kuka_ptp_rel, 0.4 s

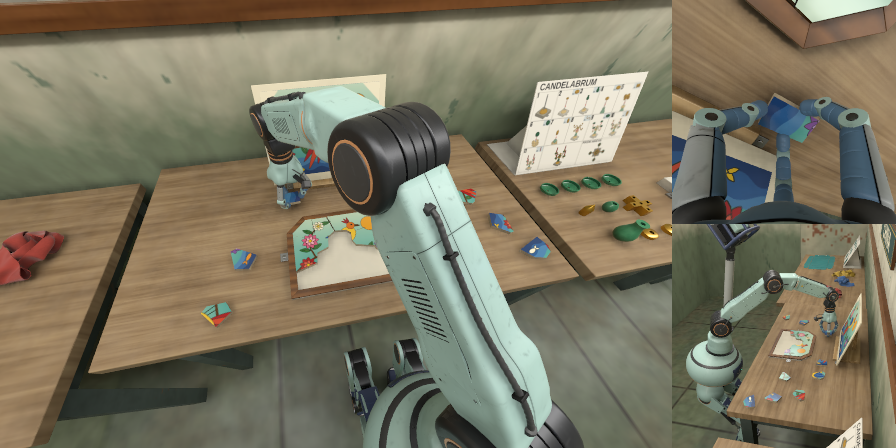R joints -25 38 67 -5 65 -69, 541 249 29, 0 0 -100, -9 100 0, 42, tips 0 -29 145, 26 14 145, -25 13 145. Torso joints 172. Base. Head -10 55. Camera 51 198 561, 57 -10 -82, -17 -98 0

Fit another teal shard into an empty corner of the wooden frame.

PTP_REL {A1 1.43, A2 -8.44, A3 13.07, A4 -0.59, A5 -4.25, A6 13.14}
GRIP(27.0)
SET_middle({middle_x 0.6, middle_y 1.0, middle_z 0.5})
